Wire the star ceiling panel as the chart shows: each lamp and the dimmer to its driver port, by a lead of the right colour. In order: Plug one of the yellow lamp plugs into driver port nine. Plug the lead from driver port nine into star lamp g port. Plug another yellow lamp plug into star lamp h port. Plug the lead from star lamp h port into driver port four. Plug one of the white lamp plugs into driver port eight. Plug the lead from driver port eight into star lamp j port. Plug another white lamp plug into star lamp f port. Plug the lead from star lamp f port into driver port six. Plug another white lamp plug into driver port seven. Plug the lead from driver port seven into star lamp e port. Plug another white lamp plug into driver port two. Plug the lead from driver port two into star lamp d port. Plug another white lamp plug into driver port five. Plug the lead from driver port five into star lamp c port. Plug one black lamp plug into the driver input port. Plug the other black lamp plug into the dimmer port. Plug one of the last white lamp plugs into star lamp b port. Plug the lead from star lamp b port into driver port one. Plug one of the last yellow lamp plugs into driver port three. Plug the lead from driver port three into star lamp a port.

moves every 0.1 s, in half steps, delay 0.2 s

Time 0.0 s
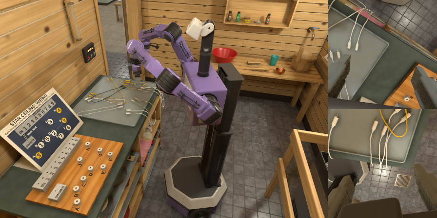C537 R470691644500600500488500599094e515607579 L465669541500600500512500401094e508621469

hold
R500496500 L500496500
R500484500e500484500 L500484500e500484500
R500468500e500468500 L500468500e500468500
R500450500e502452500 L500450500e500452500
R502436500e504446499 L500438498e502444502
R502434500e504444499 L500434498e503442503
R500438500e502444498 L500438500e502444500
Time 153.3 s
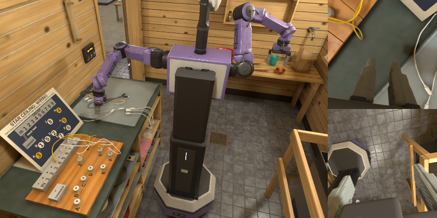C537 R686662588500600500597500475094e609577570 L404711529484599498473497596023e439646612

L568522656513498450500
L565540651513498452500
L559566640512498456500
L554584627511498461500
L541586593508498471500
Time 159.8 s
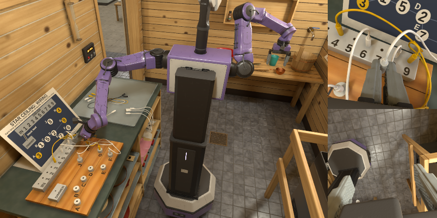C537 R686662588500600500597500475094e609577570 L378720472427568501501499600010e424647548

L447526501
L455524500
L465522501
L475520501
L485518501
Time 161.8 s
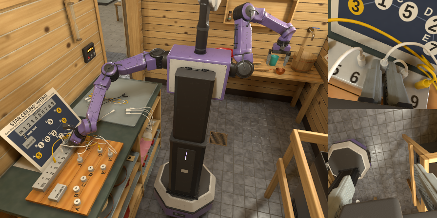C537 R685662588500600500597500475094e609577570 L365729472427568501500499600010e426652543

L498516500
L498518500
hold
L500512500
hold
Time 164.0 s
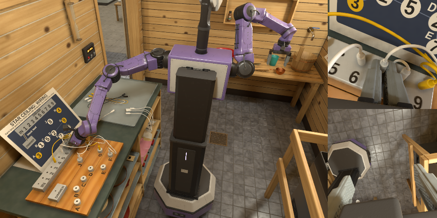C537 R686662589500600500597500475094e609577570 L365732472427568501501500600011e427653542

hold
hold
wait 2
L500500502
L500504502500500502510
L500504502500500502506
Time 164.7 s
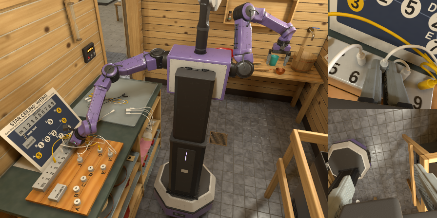C537 R686662588500600500597500475094e609577570 L365732472427568501500500600011e427653542

L502504500
L515492499
L531476499
L553454499
L568436499500500500507
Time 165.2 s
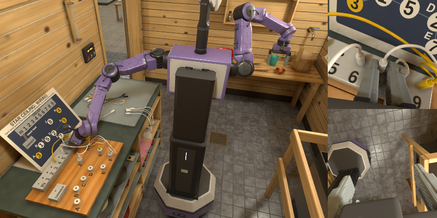C537 R686662588500600500597500475094e609577570 L366731473426568501500500600017e426652543

L572432499
L564440498
L543460499
hold
hold
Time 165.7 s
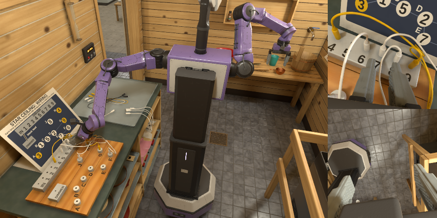C537 R686662589500600500597500475094e609577570 L379719473426568500500500600024e424648549

hold
hold
L488512499500500498495
L472526498
L459536499
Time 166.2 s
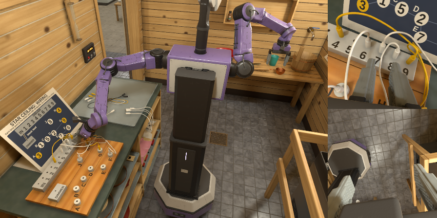C537 R686662589500600500597500475094e609577570 L380718472426568500500500600018e424647549

L455540498
L455540500
L455538500
L457538501
L459536501
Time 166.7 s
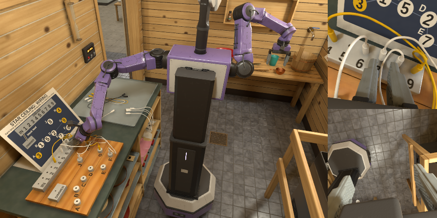C537 R686662588500600500597500475094e609577570 L372725472427568501501499600019e425649546

L471526500
L484514500
hold
hold
hold
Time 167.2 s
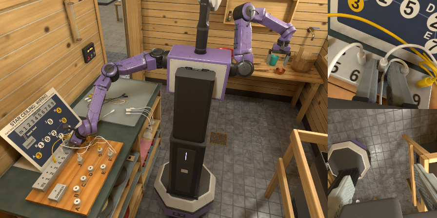C537 R686662588500600500597500475094e609577570 L366731472427568501501499600019e426652542

L498500500500500500482
hold
hold
hold
hold
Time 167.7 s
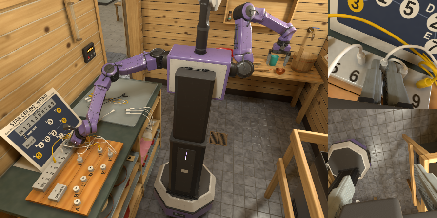C537 R686662589500600500597500475094e609577570 L365731472427568501501500600011e426652542

hold
L500502500
L502504500
L502508500499500504500
L504510499500500510500
L502514498
L502514500
L498516502501500488500
L496516501502500474500
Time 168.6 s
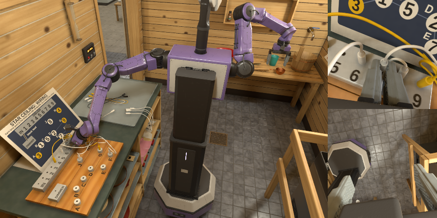C537 R686662589500600500597500475094e609577570 L366731472423564500501500600011e427653542

L494516501500500473500
L496518501500500482500
L496520501500500500500
L498522500501500513500
L498524500
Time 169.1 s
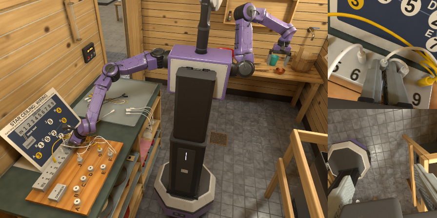C537 R687662589500600500597500475094e609577570 L366731472430571500501500600011e427652542

L498524502502500500500
L498524502500500492500
L498524502501498488500
hold
hold
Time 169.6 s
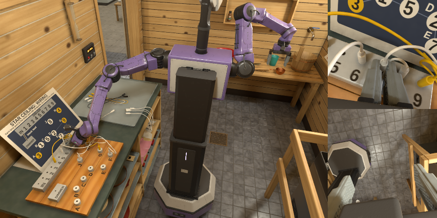C537 R687662589500600500597500475094e609577570 L366731472425567501501500600011e427653541

hold
hold
L496526501
hold
hold
hold
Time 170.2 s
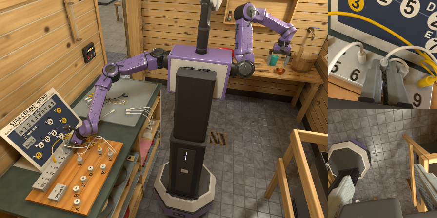C537 R687663589500600500597500475094e609577570 L366731472426568500501500600011e427653542

hold
L498516502501500494500
L498508502501500496500
L500502500
L500496500500500498500
L500496500500500500500
hold
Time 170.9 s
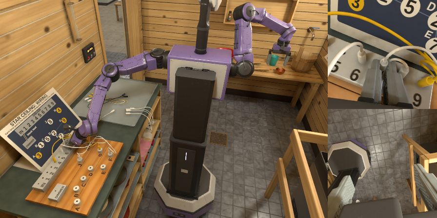C537 R686662588500600500597500475094e609577570 L366731472427568501501500600011e426652542

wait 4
L500498500
L500502500500500502510
L500502500500500502506
hold
hold
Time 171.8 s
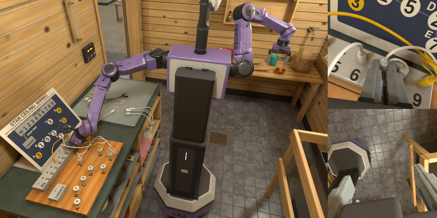C537 R686662588500600500597500475094e609577570 L366731472427568500501500600016e426652542

L502500500
L514488501
L531472501
L553452499
L570438499500500500507
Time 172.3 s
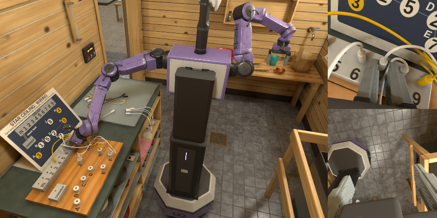C537 R686662588500600500597500475094e609577570 L367730472427568500501500600017e426652543

L572434499
L564440500
L541460499
hold
L506494499
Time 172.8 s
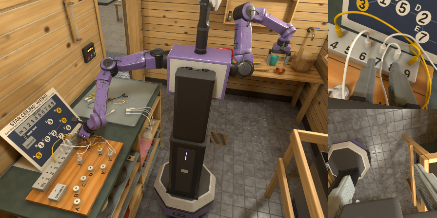C537 R686662589500600500597500475094e609577570 L380718472427568500500501600024e424647549

hold
hold
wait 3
L502482509503498497500
L507462522506496493500
L516432551514492485500
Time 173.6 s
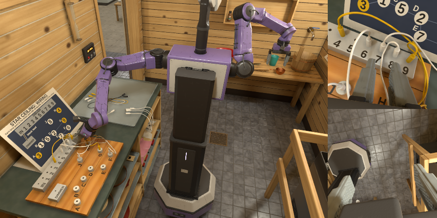C537 R686662588500600500597500475094e609577570 L381717472427568500501500600024e424647549

L524416579522488474500
L533420610528482465500
L541440632534476456500
L546474645535472452500
L547508648534470448500
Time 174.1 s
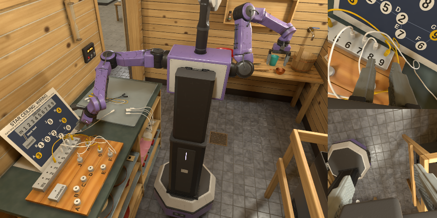C537 R686662588500600500597500475094e609577570 L386702489440580505489486598024e422642569

L545546641532470450500
L544572635529470451500
L545564639527470451500
L547542648524468446500
L550520656523464444500
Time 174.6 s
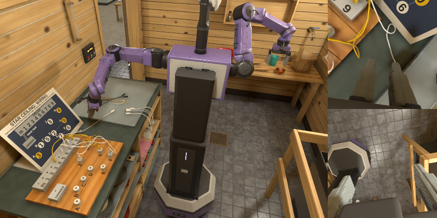C537 R686662589500600500597500475094e609577570 L394708515465593513464474590024e425643588

L551514659521462441500e558496601
L550526656517462440500e557494586
L547542650515466442500e554500571
L543566639512468445500
L539584621508472453500
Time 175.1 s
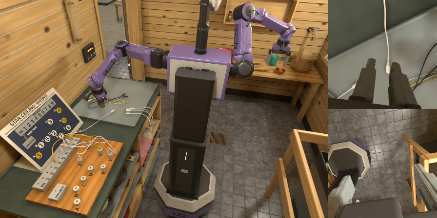C537 R686662589500600500597500475094e609577570 L404714546498597522434482573024e435644608

L529584590506480464500
L520572560503488476500
L510544531
L505522513
hold
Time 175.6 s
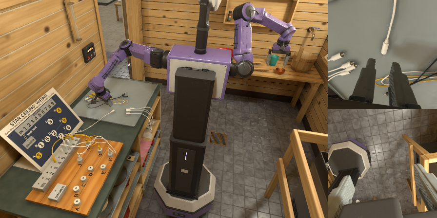C537 R686662589500600500597500475094e609577570 L411730567522593529421500561024e442647616

hold
L500500500
L500500500500498500500
hold
hold
L500500498500500500500
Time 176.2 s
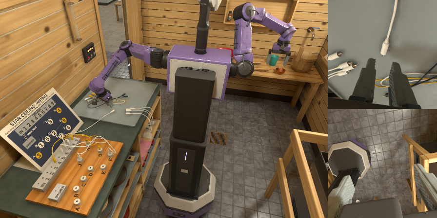C537 R686662589500600500597500475094e609577570 L411731568522593529420500560024e442647616

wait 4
L502516502510502492500
L503532505520502484500
L505538507529502478500
L503536507532502474500
L503530507532502476500
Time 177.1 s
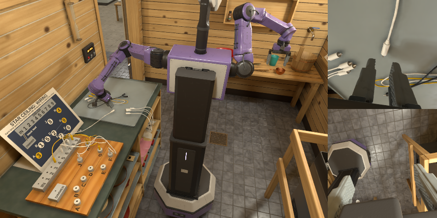C537 R686662589500600500597500475094e609577570 L412734568527590534421500561024e437647610

L503528507529502478500
L503528507522502482500
L503532507517502487500
L502532502
L500528502
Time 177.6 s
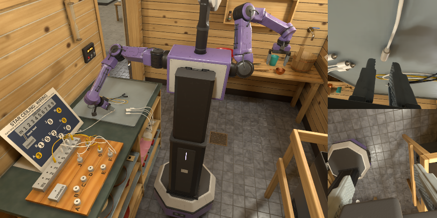C537 R686662588500600500597500475094e609577570 L412740569540576550422500562024e428646595

hold
L500508500
hold
L500502500500500500477
hold
